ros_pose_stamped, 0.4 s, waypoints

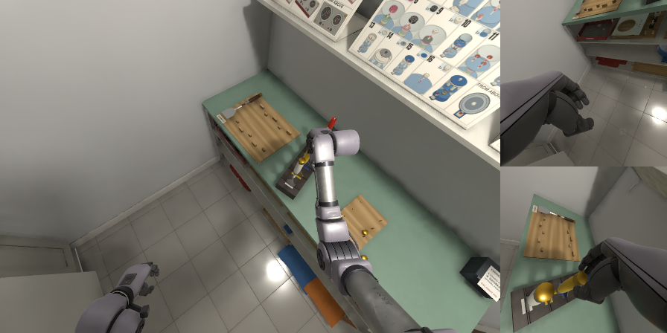R 599 -297 324, -1 -1 -100, 100 -4 -1, 31, tips 15 24 124, 23 70 125, 5 70 125, -11 40 65, -27 38 59. L 195 337 214, -21 -1 -98, -98 4 21, 26, tips 15 -26 124, 22 -68 126, 5 -68 126, -11 -40 66, -27 -38 59. Base. Camera 221 -7 992, 44 -5 -90, -11 -99 0
right_pose: {position: {x: 0.5986, y: -0.2965, z: 0.3240}, orientation: {x: 0.720, y: 0.694, z: -0.007, w: 0.000}}
right_gripper: {position: 0.0313}
right_thumb: {thumb_x: 0.0146, thumb_y: 0.0237, thumb_z: 0.1243}
right_index: {index_x: 0.0225, index_y: 0.0700, index_z: 0.1253}
right_middle: {middle_x: 0.0050, middle_y: 0.0701, middle_z: 0.1253}
right_ring: {ring_x: -0.0113, ring_y: 0.0401, ring_z: 0.0653}
right_little: {little_x: -0.0271, little_y: 0.0380, little_z: 0.0589}
left_pose: {position: {x: 0.1945, y: 0.3373, z: 0.2137}, orientation: {x: 0.690, y: -0.716, z: -0.071, w: 0.079}}
left_gripper: {position: 0.0265}
left_thumb: {thumb_x: 0.0146, thumb_y: -0.0262, thumb_z: 0.1241}
left_index: {index_x: 0.0223, index_y: -0.0676, index_z: 0.1256}
left_middle: {middle_x: 0.0050, middle_y: -0.0677, middle_z: 0.1256}
left_ring: {ring_x: -0.0113, ring_y: -0.0398, ring_z: 0.0656}
left_little: {little_x: -0.0271, little_y: -0.0378, little_z: 0.0592}
base: {forward: 0.0000, left: 0.0000, turn_left: 0.000}

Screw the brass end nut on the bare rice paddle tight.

right_pose: {position: {x: 0.5983, y: -0.2970, z: 0.3249}, orientation: {x: 0.312, y: 0.950, z: -0.002, w: 0.001}}
right_thumb: {thumb_x: 0.0146, thumb_y: 0.0235, thumb_z: 0.1242}
right_index: {index_x: 0.0230, index_y: 0.0700, index_z: 0.1253}
right_middle: {middle_x: 0.0050, middle_y: 0.0704, middle_z: 0.1253}
right_ring: {ring_x: -0.0114, ring_y: 0.0397, ring_z: 0.0661}
right_little: {little_x: -0.0274, little_y: 0.0379, little_z: 0.0591}
left_pose: {position: {x: 0.1948, y: 0.3368, z: 0.2137}, orientation: {x: 0.690, y: -0.716, z: -0.072, w: 0.078}}
left_gripper: {position: 0.0267}
left_thumb: {thumb_x: 0.0146, thumb_y: -0.0261, thumb_z: 0.1241}
left_index: {index_x: 0.0225, index_y: -0.0676, index_z: 0.1256}
left_middle: {middle_x: 0.0050, middle_y: -0.0678, middle_z: 0.1256}
left_ring: {ring_x: -0.0115, ring_y: -0.0399, ring_z: 0.0652}
left_little: {little_x: -0.0274, little_y: -0.0379, little_z: 0.0586}
